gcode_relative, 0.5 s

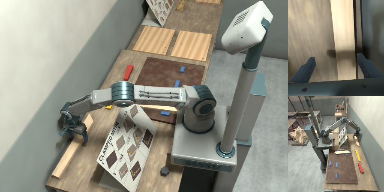R 687 132 73, 1 4 -100, 99 -17 1, 86. Base. Camera 95 906 1346, 17 -65 -74, -98 -20 -5

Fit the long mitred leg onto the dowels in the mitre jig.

G91 G1 X5.9 Y8.4 Z-10.7 A-1.9 B0.4 C1.2 S86.5
